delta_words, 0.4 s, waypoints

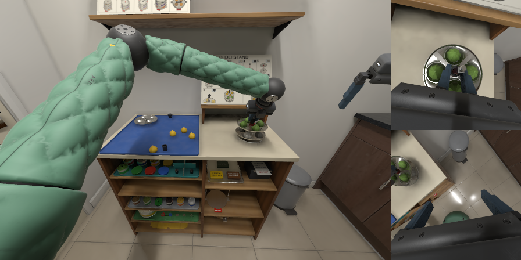R 465 117 323, 16 94 30, 88 0 -48, 110. L 297 282 615, 7 82 57, 99 0 -13, 22. Base. Camera 398, 0 49 87, 100 1 0

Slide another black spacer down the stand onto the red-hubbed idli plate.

R right 0 tipaway 0 L left 1 up 3 away 1 tipaway 0 open 15 B500500500
